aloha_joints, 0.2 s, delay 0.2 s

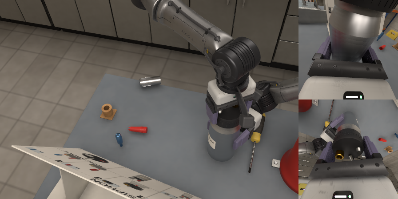R joints 98 17 -98 75 99 -86 -161, 607 -59 199, 0 1 -100, 62 -78 0, 75. L joints 85 11 -126 94 -28 -65 -50, 605 -59 91, 88 -47 -1, -47 -88 0, 79. Torso joints 281. Camera 1090 -32 843, -56 -27 -78, -33 94 -9
[1.481, 0.193, -2.192, 1.638, -0.483, -1.140, -0.877, 0.84, 1.707, 0.305, -1.702, 1.314, 1.721, -1.507, -2.816, 0.80, 0.281]

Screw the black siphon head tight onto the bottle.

[1.481, 0.194, -2.192, 1.638, -0.483, -1.140, -0.877, 0.70, 1.727, 0.301, -1.736, 1.317, 1.739, -1.487, -1.995, 0.70, 0.281]
